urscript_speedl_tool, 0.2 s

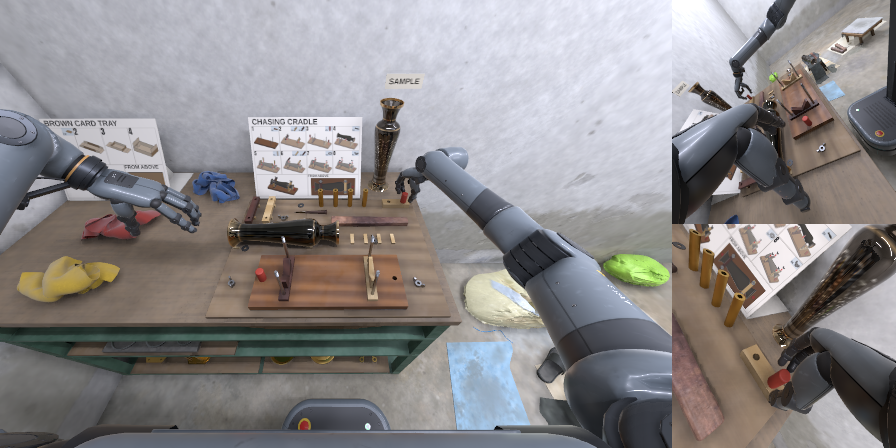R 256 528 639, 0 100 1, -43 -1 91, 39, tips 16 19 124, 26 74 124, 6 74 125, -13 40 66. L -376 364 328, 1 100 -1, -99 1 -17, 96, tips 17 13 122, 29 -106 123, 6 -107 125, -18 -107 121. Base. Head 0 47. Camera 600, 0 73 68, 100 0 0

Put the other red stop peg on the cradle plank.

speedl(in_tool([0.000, 0.000, 0.000, 0.00, 0.00, 0.00]), a=5) # right
rq_move(157) # right
set_thumb([0.000, 0.015, 0.000]) # right
set_index([-0.001, -0.010, 0.000]) # right
set_middle([0.000, -0.015, -0.001]) # right
set_ring([0.000, 0.000, 0.000]) # right
speedl(in_tool([0.000, 0.000, 0.000, 0.00, 0.00, 0.00]), a=5) # left
rq_move(0) # left
set_thumb([0.000, 0.000, 0.000]) # left
set_index([0.000, 0.000, 0.000]) # left
set_middle([0.000, 0.000, 0.000]) # left
set_ring([0.000, 0.000, 0.000]) # left
set_base([0.000, 0.000, 0.00])
set_head([0.00, 0.00])
